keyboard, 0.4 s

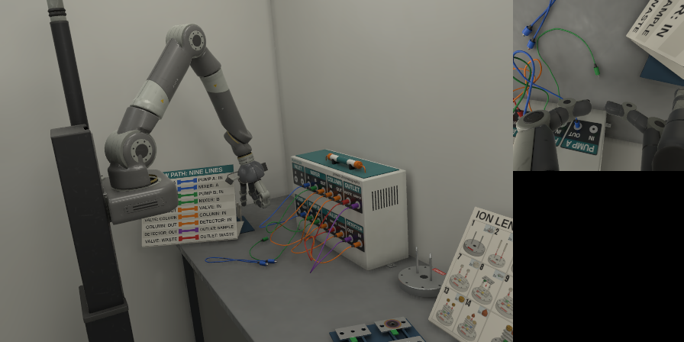R -38 564 1679, 22 97 -9, -37 17 91, 20, tips 0 -23 157, 30 125 157, 0 21 160, -30 125 157. Base. Camera 689, -3 25 97, 99 11 0

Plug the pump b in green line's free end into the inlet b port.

> a11 f62 s32 i11 e9 j3
